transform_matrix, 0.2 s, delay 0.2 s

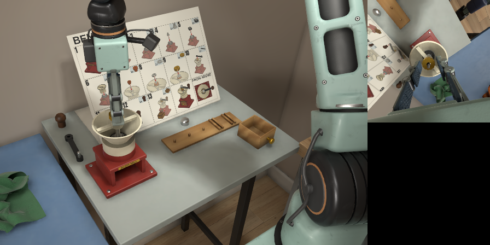R 489 140 197, -1 -1 -100, -93 37 0, 42. Base. Camera -117 405 679, 63 -47 -62, -57 -82 5
matrix: -0.369 -0.930 -0.006 0.489 -0.930 0.369 -0.007 0.140 0.009 0.003 -1.000 0.197; gripper: 0.042
base: 0.000 0.000 0.000

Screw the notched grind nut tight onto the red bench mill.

matrix: 0.494 -0.869 -0.005 0.490 -0.869 -0.494 -0.009 0.139 0.005 0.009 -1.000 0.197
